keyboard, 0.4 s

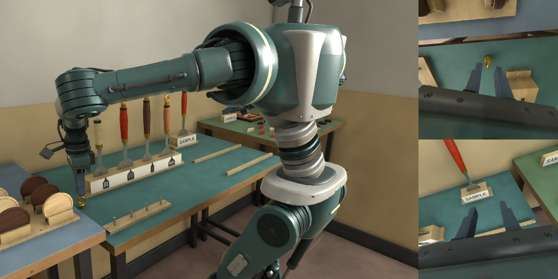R 102 294 1394, -60 50 63, 72 0 69, 42. L -369 437 853, 0 100 0, -52 -1 85, 24. Base. Camera 502, 1 30 95, 100 -4 0

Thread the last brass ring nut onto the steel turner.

L> f20 e4
